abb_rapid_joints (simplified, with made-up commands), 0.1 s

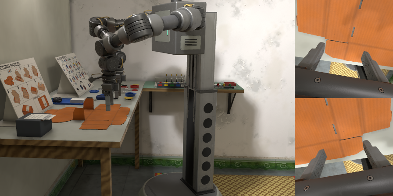R joints 86 3 -115 112 -65 -15 39, 390 -41 87, 3 6 -100, -39 -92 -7, 76. L joints 84 30 -108 101 -67 -7 -43, 490 193 87, -2 -7 -100, -39 -92 7, 76. Torso joints 815. Base. Camera 816 1666 459, -32 -92 -22, -94 33 0
T_ROB_R: MoveAbsJ [86.4,3.2,-115.0,111.6,-64.9,-15.1,39.2], v10, fine, tool0;
T_ROB_R: g_MoveTo 76.3;
T_ROB_L: MoveAbsJ [83.5,30.0,-107.9,100.8,-66.6,-6.9,-43.4], v10, fine, tool0;
T_ROB_L: g_MoveTo 75.9;
Set_torso [815.3];
Set_base [0.0,0.0,0.0];

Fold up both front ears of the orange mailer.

T_ROB_R: MoveAbsJ [81.2,0.6,-118.0,110.5,-64.4,-18.9,40.8], v400, fine, tool0;
T_ROB_L: MoveAbsJ [79.3,31.9,-110.3,101.7,-64.2,-12.0,-44.4], v400, fine, tool0;
Set_torso [813.3];
Set_base [-0.1,0.0,0.0];
